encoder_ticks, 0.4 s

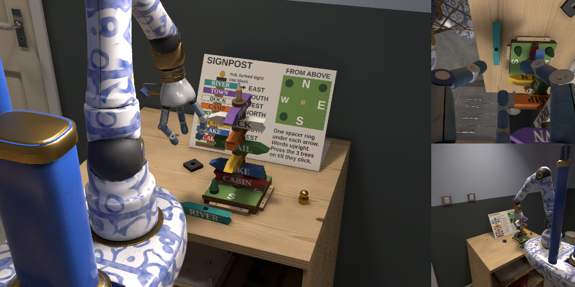R joints -24 9 -16 128 -10 46 44, 383 5 985, -3 -18 -98, 88 -48 6, 54, tips 0 -35 147, 30 17 147, -30 17 147. Torso joints 558. Base. Camera -704 -517 1666, 80 32 -51, 37 -93 -2
1780,2153,1866,3510,1930,2571,2550,54,0,-35,147,30,17,147,-30,17,147,558,0,0,2048

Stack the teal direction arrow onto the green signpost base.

1787,2248,1884,3570,1868,2453,2451,54,0,-34,147,30,17,147,-30,17,147,558,0,0,2048
